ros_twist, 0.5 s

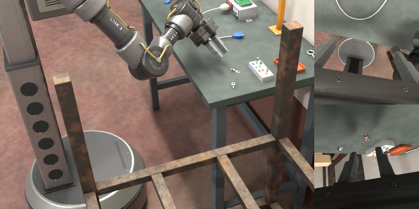R 568 -256 66, 47 -53 -71, 74 67 0, 34. L 528 -15 233, 0 0 -100, 0 -100 0, 110. Camera 1 -1523 953, 19 76 -63, 95 -30 -7

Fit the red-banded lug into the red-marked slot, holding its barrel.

right_twist: {linear: {x: 0.008, y: -0.004, z: -0.017}, angular: {x: 0.00, y: 0.00, z: 0.00}}
right_gripper: {position: 0.024}
left_twist: {linear: {x: 0.000, y: 0.000, z: 0.000}, angular: {x: 0.00, y: 0.00, z: 0.00}}
left_gripper: {position: 0.110}
